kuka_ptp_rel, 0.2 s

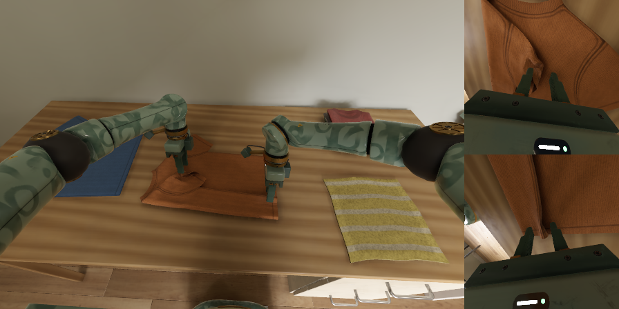R joints 83 18 -106 75 -109 92 -58, 444 -98 837, -32 0 -95, 94 -7 -32, 34. L joints 73 21 -83 52 116 -108 -28, 535 198 837, -26 -1 -97, 96 -6 -26, 34. Torso joints 351. Base. Head 3 50. Camera 139 4 1383, 64 3 -77, 5 -100 0

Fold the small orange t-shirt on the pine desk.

R: PTP_REL {A1 0.80, A2 0.78, A3 -0.08, A4 2.15, A5 -3.59, A6 -3.38, A7 4.05}
L: PTP_REL {A1 0.36, A2 0.20, A3 0.38, A4 1.01, A5 -4.42, A6 3.66, A7 -0.76}
